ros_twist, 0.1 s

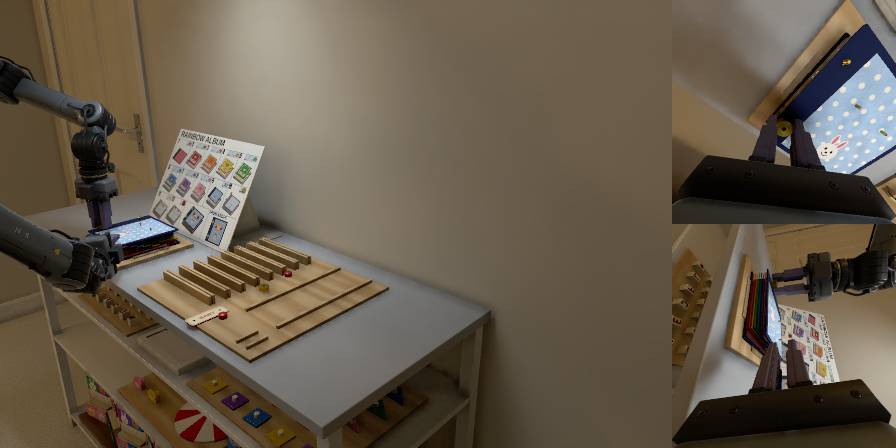R 299 -89 84, 64 77 -5, -1 7 100, 13. L 351 109 71, -1 0 -100, 51 -86 -1, 22. Base. Camera -158 -1316 555, 66 67 -34, 71 -70 -1

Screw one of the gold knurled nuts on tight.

right_twist: {linear: {x: 0.000, y: 0.000, z: 0.000}, angular: {x: 0.00, y: 0.00, z: 0.00}}
right_gripper: {position: 0.013}
left_twist: {linear: {x: 0.000, y: 0.000, z: 0.000}, angular: {x: 0.00, y: 0.00, z: -1.31}}
left_gripper: {position: 0.020}
cmd_vel: {linear: {x: 0.000, y: 0.000}, angular: {z: 0.00}}
